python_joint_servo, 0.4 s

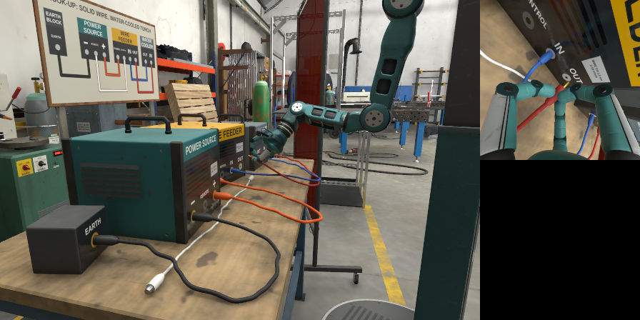R joints -11 2 98 36 -75 43, 525 155 97, 75 16 -64, 48 -80 37, 8, tips 0 -18 137, 5 3 131, -13 7 137. Torso joints 765. Base. Camera -214 1048 344, 66 -72 -22, -74 -67 -1
arm.servo_j([-0.200, 0.037, 1.708, 0.629, -1.313, 0.759])
arm.gripper.move(0.008)
arm.move_thumb(0.000, -0.018, 0.137)
arm.move_index(0.005, 0.003, 0.131)
arm.move_middle(-0.013, 0.007, 0.137)
torso.move(0.765)
base.move(0.000, 0.000, 0.000)

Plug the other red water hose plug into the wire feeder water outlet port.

arm.servo_j([-0.162, 0.098, 1.475, 0.673, -1.126, 0.672])
arm.gripper.move(0.000)
arm.move_thumb(0.000, -0.008, 0.130)
arm.move_index(0.003, 0.002, 0.130)
arm.move_middle(-0.001, -0.001, 0.126)
